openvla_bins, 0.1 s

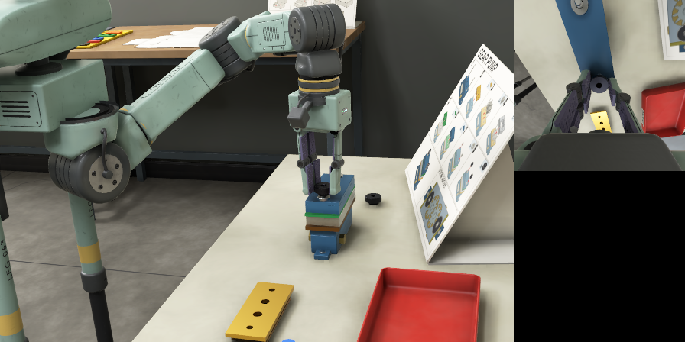R 107 16 1188, 7 94 33, 85 11 -51, 28. Base. Camera 1406, -7 -94 -34

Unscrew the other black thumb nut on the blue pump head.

128 128 128 125 88 114 41 128 128 128
